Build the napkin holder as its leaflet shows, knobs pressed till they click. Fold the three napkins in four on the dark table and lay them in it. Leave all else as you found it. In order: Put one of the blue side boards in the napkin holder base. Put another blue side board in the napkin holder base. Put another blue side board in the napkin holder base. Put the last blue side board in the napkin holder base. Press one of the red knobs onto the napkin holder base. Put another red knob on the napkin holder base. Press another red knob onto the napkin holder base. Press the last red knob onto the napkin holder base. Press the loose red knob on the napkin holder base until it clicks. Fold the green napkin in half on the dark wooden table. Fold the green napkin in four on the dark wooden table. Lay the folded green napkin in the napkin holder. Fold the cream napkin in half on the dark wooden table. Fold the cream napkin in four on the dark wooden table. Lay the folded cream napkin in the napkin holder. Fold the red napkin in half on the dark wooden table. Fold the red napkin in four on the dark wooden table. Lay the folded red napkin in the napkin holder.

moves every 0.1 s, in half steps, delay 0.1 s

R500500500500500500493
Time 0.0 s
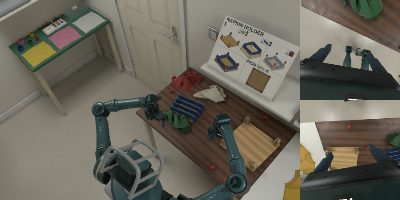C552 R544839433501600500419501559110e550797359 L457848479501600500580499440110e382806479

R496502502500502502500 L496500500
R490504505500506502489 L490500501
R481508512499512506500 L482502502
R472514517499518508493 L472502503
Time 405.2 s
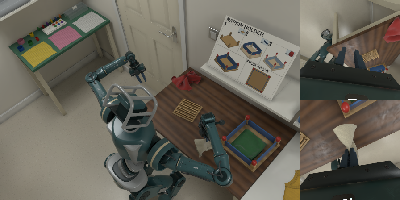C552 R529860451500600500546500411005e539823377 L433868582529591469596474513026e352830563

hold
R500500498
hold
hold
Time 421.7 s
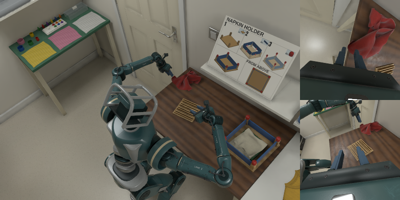C552 R514843495454547575585500553040e540830379 L483889612541591498566469431026e395836575

L508504503500502500500
L504502502500502500500
L502502500
hold
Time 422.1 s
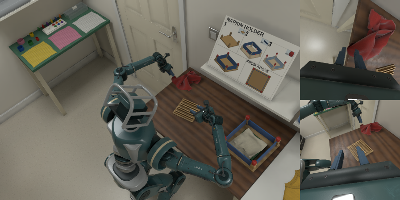C552 R514843495453547575585499553040e540830380 L485889613541591498564469430026e398836575

hold
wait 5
L500502502500500496497
L502504504497498490496
L505508506492496485500
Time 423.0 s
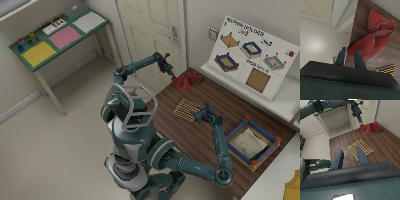C552 R514843495453547575585500553040e540830380 L485890613542591498564468430025e398837575

L505512508490496479500
L505516510492496479500
L507516507492496483500
L506514503495498490500
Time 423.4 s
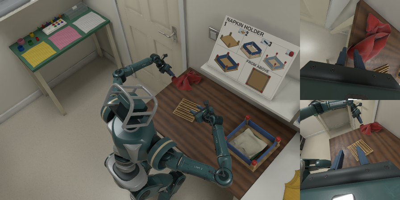C552 R514843495453547575585499553040e540830380 L486892614554584494561456434022e395841575

L506514499500500496500e502518498
L504514500500500498500e502522496
L504514500e506524495
L504512500e506520495
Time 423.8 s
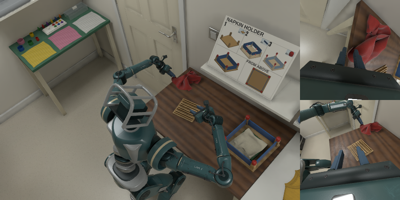C552 R514843495453547575585500553040e540830380 L487895615558581493559452435022e395845574

L504512500e506520495
L504512500e508522495
L504512498e505522493
L504512498e505524493
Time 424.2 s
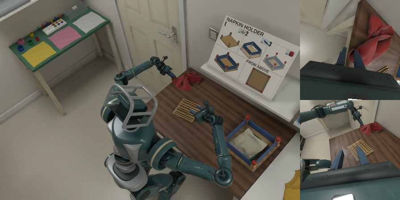C552 R514843495453547575585500553040e540830380 L488898615558581492559451436022e396849573

L502510500e505524493
L502508500e505520493
Le506514495
L500504500
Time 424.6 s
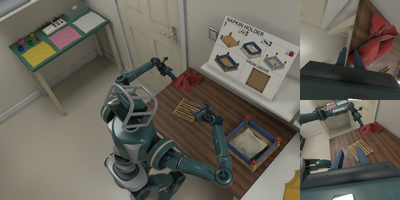C552 R514843495453547575585499553040e540830380 L489900615558581492559451436022e398854572

L500502500
hold
hold
L502502500
L502502500500500500495e504510496
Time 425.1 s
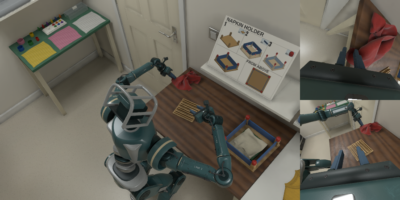C552 R514843495453547575585499553040e540830380 L489900615558581492559451436022e398855572

L504502498e506512495
L504502498500500500493
L504502496
L504502496500500500496
